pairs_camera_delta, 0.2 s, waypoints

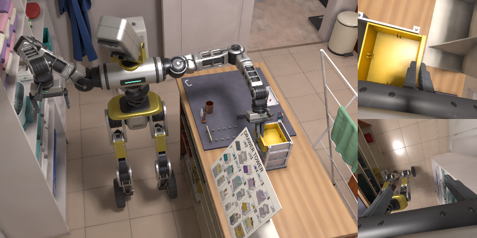R -503 -47 1547, 1 69 73, -98 15 -13, 110. L 377 75 1800, 9 92 38, -98 16 -14, 8. Base. Camera 1547, -1 -69 -73

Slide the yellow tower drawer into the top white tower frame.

R: position x=+0 y=+0 z=+0 | L: position x=+12 y=+0 z=+4 rotation rx=+0.0 ry=+0.1 rz=-0.1 grip=-8 | base forward=+0 left=+0 turn_left=+0.0
